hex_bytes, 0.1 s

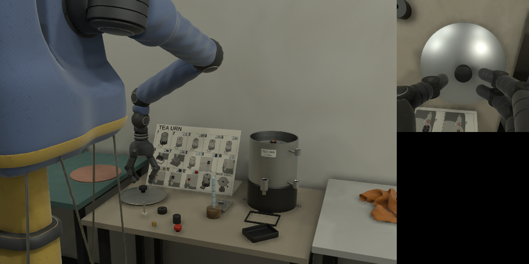R -248 689 1825, 0 100 0, -95 0 30, 47, tips 0 -36 176, 15 34 178, -15 34 178. Base. Camera 779, 0 26 97, 100 1 0

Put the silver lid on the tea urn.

800800800800800800B04800800800800800800800800800800800800
